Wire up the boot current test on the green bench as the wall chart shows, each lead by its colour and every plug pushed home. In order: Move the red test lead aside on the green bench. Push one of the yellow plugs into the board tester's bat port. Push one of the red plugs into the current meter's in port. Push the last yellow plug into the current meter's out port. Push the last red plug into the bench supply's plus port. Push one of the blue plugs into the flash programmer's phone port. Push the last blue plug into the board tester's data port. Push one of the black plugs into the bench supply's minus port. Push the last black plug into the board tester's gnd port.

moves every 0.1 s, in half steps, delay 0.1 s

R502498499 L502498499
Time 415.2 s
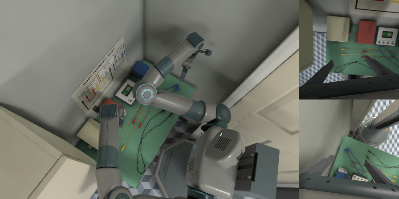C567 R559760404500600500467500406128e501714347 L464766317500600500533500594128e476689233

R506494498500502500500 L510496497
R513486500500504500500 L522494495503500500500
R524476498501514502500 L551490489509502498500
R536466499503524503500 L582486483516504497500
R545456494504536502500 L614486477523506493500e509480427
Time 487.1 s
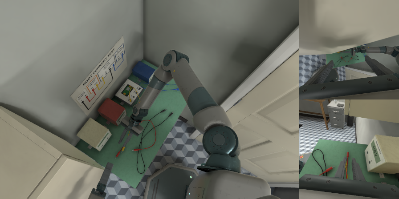C567 R466812304460571442417499556022e537698378 L461711255508576564538438569128e444625135

R498528486
hold
L503498497
hold
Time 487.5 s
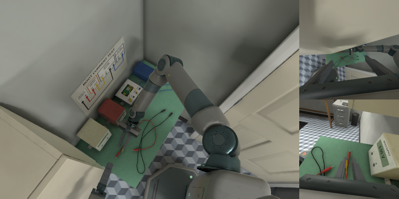C567 R465817301463571441415500552022e530702374 L462711255508576564538438569128e444625135

hold
hold
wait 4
R502498501500498500500
hold
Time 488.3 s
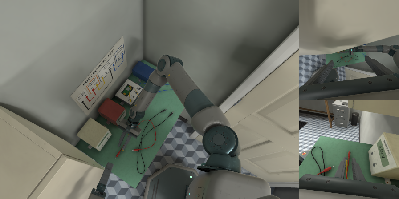C567 R465817301463572441415500552022e530702374 L462711255508576564538438569128e444625135

hold
hold
R496500489
R489504480
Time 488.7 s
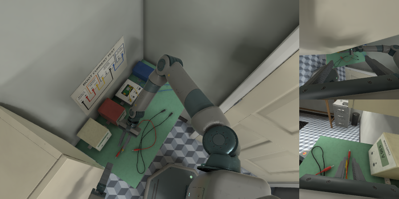C567 R465817302464572440414500552022e530702374 L461711255508576564538438569128e444625135

R478516461
R469528447502498501500
R469538447
R476538456
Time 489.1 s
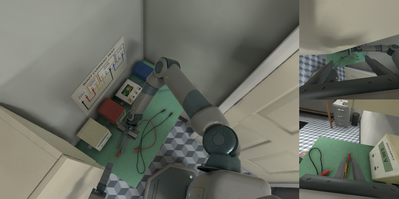C567 R461821296464572440414499551022e524706370 L462711255508576564538438569128e444625135

R486530472
R494518484500500500500
R499508493
hold
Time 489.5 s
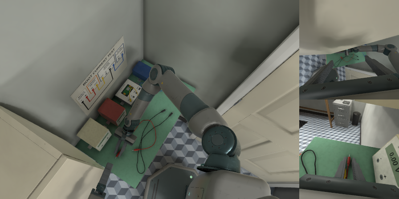C567 R458826291464572440414499551022e522710367 L461711255508576564538438569128e444625135

hold
hold
R501498498500500500478
hold
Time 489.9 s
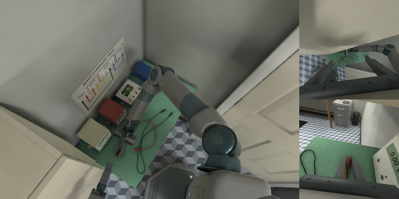C567 R458826291464572440414499551022e522711367 L462711255508576564538438569128e444625135

hold
hold
R503494499
R503490499
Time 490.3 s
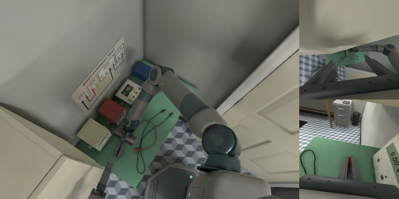C567 R458826291464572440414500551010e522711367 L461711255508576564538438569128e444625135

R504478502500502500500
R506462505500506500500
R508450512500518500500
R509448519500532500500
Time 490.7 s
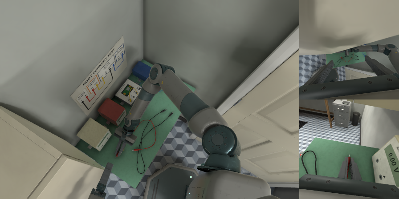C567 R459822292463572441415499552010e523707369 L461711255508576564538438569128e444625135

R512452527500542500500
R514458533500548500500
R517466536500552500500
R518470539499552502500
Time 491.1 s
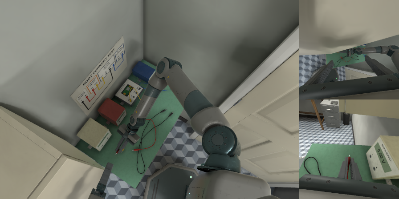C567 R460815297451572451429500571010e535706374 L462711255508576564538438569128e444625135

R520474542499552502500
R521478547501552503500
R522482549501552503500
R522486549499552502500
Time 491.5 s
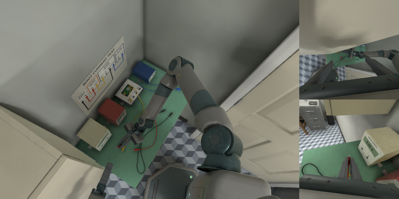C567 R463811304439572468453500588010e548709376 L462711255508576564538438569128e444625135

R523490550500552500500
R523494550500552500500
R523498552502552501500
R522502554502552501500
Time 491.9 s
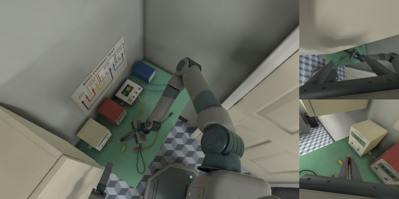C567 R467810312432572487481500598010e556712376 L462711255508576564538438569128e444625135

R520504553502552501500
R518508552499552502500
R516510551499552502500e498528486
R516516551500552500500
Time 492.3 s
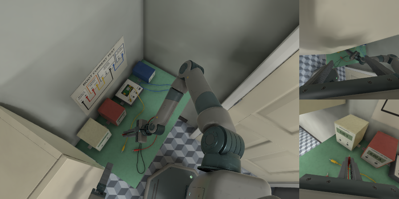C567 R470810321430572505507500600010e558715374 L462711255508576564538438569128e444625135

R509516552502552501500
R505520553502552501500
R496522549502548501500
R485524548500540500500
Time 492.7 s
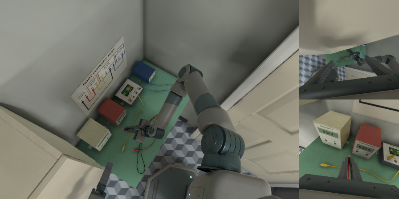C567 R471814329435571525536500593010e557721372 L462711255508576564538438569128e444625135

R478520538500530500500
R479514528
R484504515
R493500506
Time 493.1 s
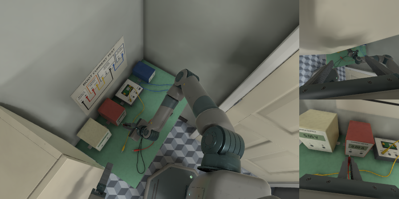C567 R468817337441571537553500585010e554725368 L461711255508576564538438569128e444625135

hold
hold
hold
hold
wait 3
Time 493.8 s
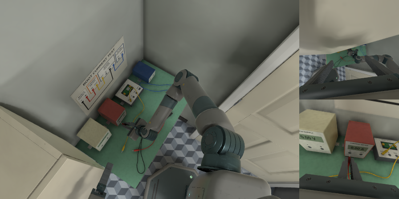C567 R467818338441571538554500584010e553726368 L462711255508576564538438569128e444625135

hold
R498498499500502500500
R495498502502504501500
R489498504
R489498506
R489498506
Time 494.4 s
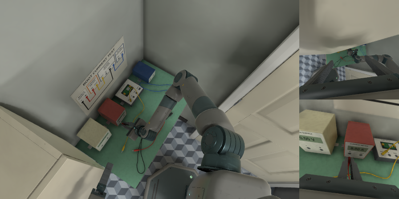C567 R466818338441571539555500583010e552726368 L462711255508576564538438569128e444625135

R489498506
R485496509
R482496511
R476496513
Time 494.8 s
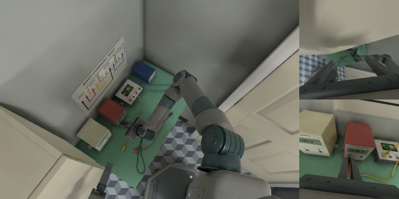C567 R464818340442571539555500583010e551726368 L462711255508576564538438569128e444625135

R476496515
R473496516
R470496517
R469496519
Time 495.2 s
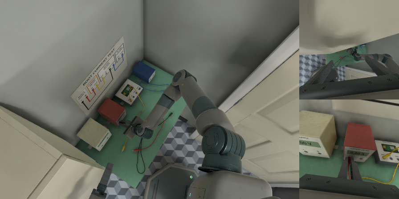C567 R462818341443573538555500583010e550725368 L462710254508576564538438569128e444625135

R472496518
R481496513
R490496508
R497496501
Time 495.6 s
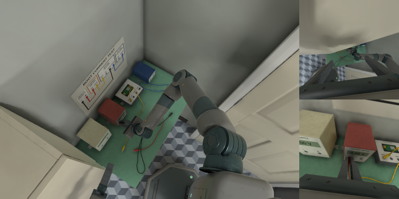C567 R462818341443573538555499583010e550725368 L462711254508576564538438569128e444625135

R504496495
R504496495
R504496495
hold
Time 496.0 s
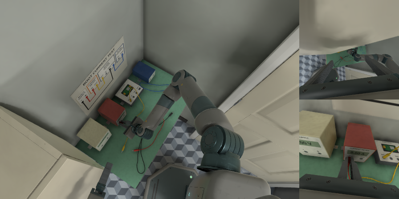C567 R462818340442571539556500583010e550726368 L461711255508576564538438569128e444625135

hold
hold
hold
R501496498
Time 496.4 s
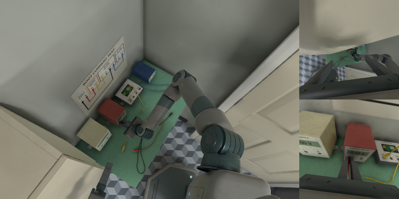C567 R462818340442571539555500583010e551726368 L461711255508576564538438569128e444625135

R498496499500500500512
hold
hold
hold
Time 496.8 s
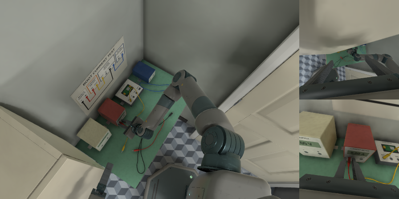C567 R462818341442571539555500583022e551726368 L462711255508576564538438569128e444625135

R503498499
R505494498
R510488493
R519476487500498500500
R527466479500494500500
